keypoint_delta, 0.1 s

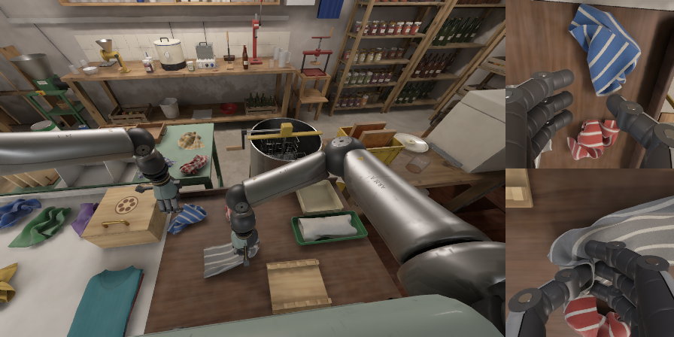R -25 689 232, 1 100 1, -98 1 -18, 0, tips 0 -7 142, 23 5 145, 0 11 146, -23 5 144. L -307 590 363, 0 100 -1, -11 1 99, 32, tips 0 26 145, 23 -24 147, 0 -24 147, -23 -24 147. Base. Camera 780, 0 73 69, 100 0 0

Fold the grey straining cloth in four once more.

R498481502497499497505499499t500507497i500500499m500492498r500500500 L500500500501501496500501504t500500500i500500500m500500500r500500500 B500500500
